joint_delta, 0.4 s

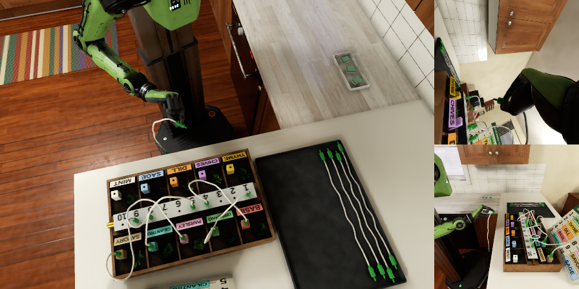R joints -40 21 135 6 -26, 383 -177 1140, 94 -14 -31, 33 66 67, 0, tips 15 37 124, 16 59 125, 7 45 62, -10 43 55. Torso joints 873. Base. Camera 852 -293 1934, -38 21 -90, 52 85 -2

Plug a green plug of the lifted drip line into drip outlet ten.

R520620482428462499t501516494i503482493m500500500r500500500 B500500500
